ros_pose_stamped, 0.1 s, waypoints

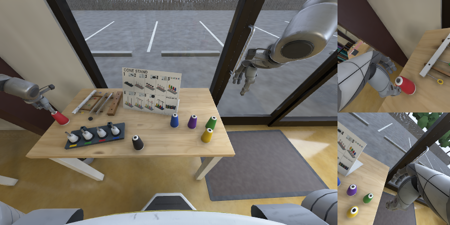R 523 -301 366, 0 -1 -100, 98 -17 0, 60, tips 12 12 134, 26 89 136, 7 89 135, -11 43 71. L 628 725 133, 1 1 -100, -51 -86 -1, 49, tips 13 -18 134, 25 -83 135, 7 -84 136, -11 -43 71. Base. Camera 134 0 640, 67 -1 -74, -2 -100 0
right_pose: {position: {x: 0.5230, y: -0.3014, z: 0.3661}, orientation: {x: 0.766, y: 0.642, z: -0.002, w: 0.005}}
right_gripper: {position: 0.0605}
right_thumb: {thumb_x: 0.0123, thumb_y: 0.0123, thumb_z: 0.1341}
right_index: {index_x: 0.0256, index_y: 0.0891, index_z: 0.1358}
right_middle: {middle_x: 0.0069, middle_y: 0.0887, middle_z: 0.1350}
right_ring: {ring_x: -0.0106, ring_y: 0.0433, ring_z: 0.0710}
left_pose: {position: {x: 0.6280, y: 0.7254, z: 0.1328}, orientation: {x: -0.965, y: 0.263, z: -0.002, w: 0.004}}
left_gripper: {position: 0.0494}
left_thumb: {thumb_x: 0.0132, thumb_y: -0.0178, thumb_z: 0.1340}
left_index: {index_x: 0.0253, index_y: -0.0833, index_z: 0.1352}
left_middle: {middle_x: 0.0070, middle_y: -0.0836, middle_z: 0.1358}
left_ring: {ring_x: -0.0107, ring_y: -0.0434, ring_z: 0.0712}
base: {forward: 0.0000, left: 0.0000, turn_left: 0.000}

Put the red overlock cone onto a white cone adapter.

right_pose: {position: {x: 0.5233, y: -0.3016, z: 0.3659}, orientation: {x: 0.766, y: 0.642, z: -0.001, w: 0.004}}
right_thumb: {thumb_x: 0.0122, thumb_y: 0.0129, thumb_z: 0.1341}
right_index: {index_x: 0.0256, index_y: 0.0893, index_z: 0.1358}
right_middle: {middle_x: 0.0068, middle_y: 0.0888, middle_z: 0.1350}
right_ring: {ring_x: -0.0107, ring_y: 0.0433, ring_z: 0.0711}
left_pose: {position: {x: 0.6271, y: 0.7264, z: 0.1173}, orientation: {x: -0.965, y: 0.263, z: -0.002, w: 0.004}}
left_gripper: {position: 0.0493}
left_thumb: {thumb_x: 0.0135, thumb_y: -0.0178, thumb_z: 0.1340}
left_index: {index_x: 0.0262, index_y: -0.0828, index_z: 0.1352}
left_ring: {ring_x: -0.0107, ring_y: -0.0433, ring_z: 0.0699}
base: {forward: -0.0006, left: -0.0004, turn_left: 0.000}
